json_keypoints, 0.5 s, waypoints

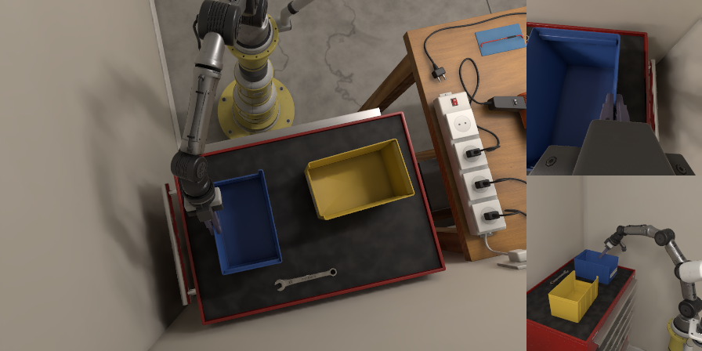R 587 -213 102, 56 0 -83, -1 -100 -1, 3. Camera 591 -92 1042, -12 3 -99, 21 98 0
{"arm": {"points": [519.2, -213.7, 201.2, 586.8, -201.8, 102.1, 586.6, -224.6, 101.8]}}

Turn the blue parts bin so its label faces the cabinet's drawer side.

{"arm": {"points": [518.7, -211.9, 199.9, 586.0, -181.4, 100.3, 585.6, -244.2, 100.6]}}
